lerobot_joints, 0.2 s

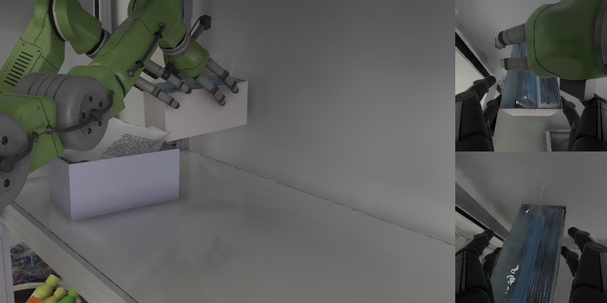R joints -31 53 31 38 152 79 -88, 768 195 194, 74 35 -57, 24 -94 -26, 122, tips 18 -69 147, 18 69 146, -18 59 148, -18 -59 149. L joints 2 2 64 80 149 107 -133, 670 206 187, 84 -3 -54, -10 -99 -10, 116, tips 18 66 146, 18 -66 146, -18 -53 149, -18 54 149. Torso joints 723. Camera 79 -654 335, 65 72 -26, 75 -66 4
{"right_j1.pos": -31.3, "right_j2.pos": 52.5, "right_j3.pos": 31.5, "right_j4.pos": 37.5, "right_j5.pos": 152.3, "right_j6.pos": 78.8, "right_j7.pos": -87.9, "right_grip.pos": 97, "right_thumb_x.pos": 18.4, "right_thumb_y.pos": -69.0, "right_thumb_z.pos": 146.5, "right_index_x.pos": 18.4, "right_index_y.pos": 69.0, "right_index_z.pos": 146.5, "right_middle_x.pos": -18.4, "right_middle_y.pos": 58.5, "right_middle_z.pos": 148.3, "right_ring_x.pos": -18.4, "right_ring_y.pos": -58.6, "right_ring_z.pos": 148.5, "left_j1.pos": 2.1, "left_j2.pos": 2.1, "left_j3.pos": 63.8, "left_j4.pos": 80.1, "left_j5.pos": 149.3, "left_j6.pos": 107.3, "left_j7.pos": -133.3, "left_grip.pos": 92, "left_thumb_x.pos": 18.4, "left_thumb_y.pos": 66.2, "left_thumb_z.pos": 146.1, "left_index_x.pos": 18.4, "left_index_y.pos": -66.1, "left_index_z.pos": 146.4, "left_middle_x.pos": -18.4, "left_middle_y.pos": -52.7, "left_middle_z.pos": 148.8, "left_ring_x.pos": -18.4, "left_ring_y.pos": 53.5, "left_ring_z.pos": 148.8, "t1.pos": 723.2}

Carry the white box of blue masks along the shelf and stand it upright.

{"right_j1.pos": -29.2, "right_j2.pos": 45.4, "right_j3.pos": 36.7, "right_j4.pos": 42.7, "right_j5.pos": 151.0, "right_j6.pos": 82.5, "right_j7.pos": -89.8, "right_grip.pos": 97, "right_thumb_x.pos": 18.4, "right_thumb_y.pos": -68.5, "right_thumb_z.pos": 146.3, "right_index_x.pos": 18.4, "right_index_y.pos": 68.7, "right_index_z.pos": 146.2, "right_middle_x.pos": -18.4, "right_middle_y.pos": 49.7, "right_middle_z.pos": 149.2, "right_ring_x.pos": -18.4, "right_ring_y.pos": -51.7, "right_ring_z.pos": 148.9, "left_j1.pos": -1.4, "left_j2.pos": 0.8, "left_j3.pos": 63.3, "left_j4.pos": 81.5, "left_j5.pos": 149.1, "left_j6.pos": 106.1, "left_j7.pos": -132.2, "left_grip.pos": 92, "left_thumb_x.pos": 18.4, "left_thumb_y.pos": 66.3, "left_thumb_z.pos": 146.1, "left_index_x.pos": 18.4, "left_index_y.pos": -66.3, "left_index_z.pos": 146.3, "left_middle_x.pos": -18.4, "left_middle_y.pos": -44.3, "left_middle_z.pos": 149.5, "left_ring_x.pos": -18.4, "left_ring_y.pos": 44.1, "left_ring_z.pos": 149.5, "t1.pos": 723.3}
